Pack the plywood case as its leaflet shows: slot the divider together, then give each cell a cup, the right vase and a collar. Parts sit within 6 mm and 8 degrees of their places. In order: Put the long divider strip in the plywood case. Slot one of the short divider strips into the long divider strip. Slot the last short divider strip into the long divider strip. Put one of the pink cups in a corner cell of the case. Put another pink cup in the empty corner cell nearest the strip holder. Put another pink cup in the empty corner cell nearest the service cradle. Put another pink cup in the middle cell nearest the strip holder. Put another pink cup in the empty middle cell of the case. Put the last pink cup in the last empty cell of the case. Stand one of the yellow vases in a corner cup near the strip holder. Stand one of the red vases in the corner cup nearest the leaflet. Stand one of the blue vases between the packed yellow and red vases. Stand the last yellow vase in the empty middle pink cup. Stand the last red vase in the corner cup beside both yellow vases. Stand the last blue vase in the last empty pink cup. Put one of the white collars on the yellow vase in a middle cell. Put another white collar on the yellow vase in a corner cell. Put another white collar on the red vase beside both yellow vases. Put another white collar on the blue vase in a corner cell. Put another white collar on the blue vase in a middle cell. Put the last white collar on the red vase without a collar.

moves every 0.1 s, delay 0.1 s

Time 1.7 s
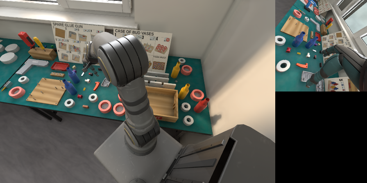C557 R434633371500600500424500565081t513490603i518589604m503590605e493546300 E451557

hold
R507506506t500506501i500494501m500494500
R517515515t500511501i500489501m500488500
R529525525t500511501i500488501m500488500
R536531531t500512500i500489500m500488500
R540534534t500511500i500489500m500488500
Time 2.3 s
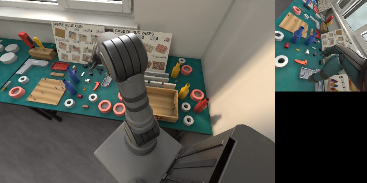C557 R442640378500600500424500565062t513502605i518576606m503577605e493548306 E451557

R541535534t500512500i500489500m500488500
R539533532t500513500i500489500m500488500
R535530529t500511500i500490500m500490500
R525522521t500505500i500494500m500495500
R514512512t500503500i500496500m500496500
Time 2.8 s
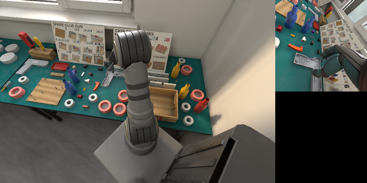C557 R458653391500600500424500565030t513518605i518560606m503561605e498555320 E451557

R505504504t500500499m500499500
Rt501508498i500493498m500496499
Rt500502500i500499500m500499500
Rt500505499i500496499m500498499
Rt499498501i500503501m500501501 B500501497
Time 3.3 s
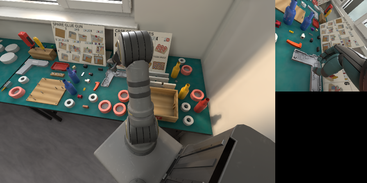C557 R459654392500600500424500565023t513522604i518556605m504558605e499556321 E451557

Rm500501500 B501504490
B502509481
Rt500499500 B503514471
B504518461
B505522452
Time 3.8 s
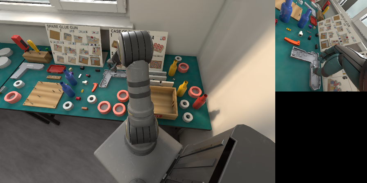C557 R459654392500600500424500565026t512520604i518558606m503559605e498556321 E451557

B505525445
B506529437
B508532431
B509534425
B509535421
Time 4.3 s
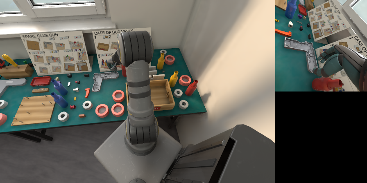C557 R459654392500600500424500565026t512520604i518558606m503559605e499556321 E451557

B509537419
B509538417
B510538416
B510537417
B509536420
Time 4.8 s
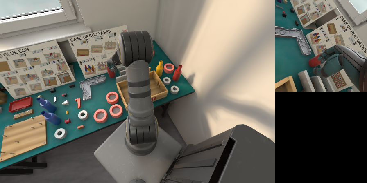C557 R459654392500600500424500565026t512520604i518558606m503559605e499556321 E451557

B509535423
B508533427
B507530433
B506527440
B506524447
